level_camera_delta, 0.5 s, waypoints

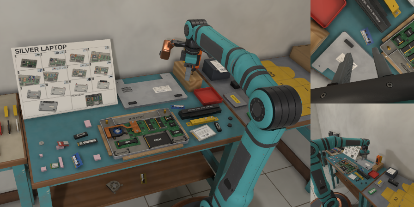R 234 815 1268, 1 100 0, -13 0 -99, 39. Camera 994, 7 62 79, 99 -11 0

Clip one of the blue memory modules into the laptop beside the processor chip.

R482644486500477501500
